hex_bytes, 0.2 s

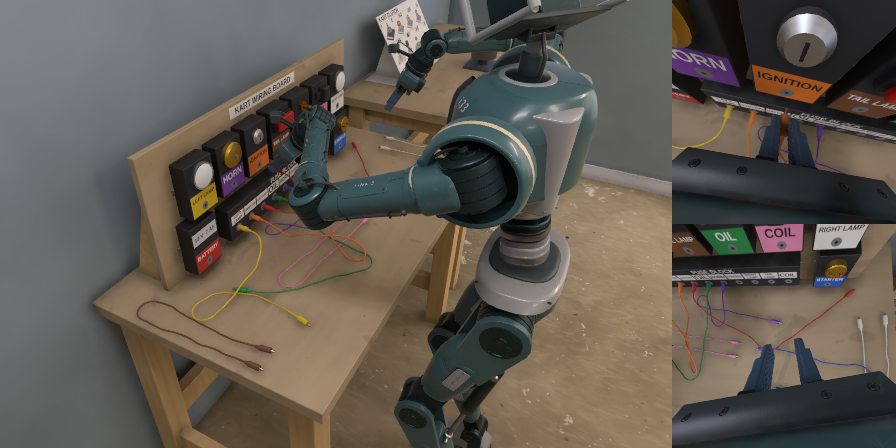R 155 605 1416, -50 86 13, 25 0 97, 28. L -162 681 1189, -58 76 31, 47 0 88, 12. Base. Camera 882, 0 59 81, 100 1 0

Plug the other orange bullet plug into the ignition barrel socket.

800800800800800800BF88267EA811805782818FFF800800800
